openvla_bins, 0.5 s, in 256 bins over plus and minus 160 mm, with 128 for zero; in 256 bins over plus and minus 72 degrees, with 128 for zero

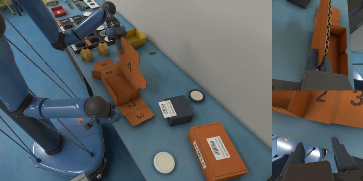R -109 114 833, 13 25 96, 80 54 -25, 56. L -71 -207 930, 32 94 9, -87 33 -36, 7. Base. Camera 1578, 0 -64 -77

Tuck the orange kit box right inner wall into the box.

207 177 95 161 132 90 152 128 128 128 128 128 128 3 128 128 128
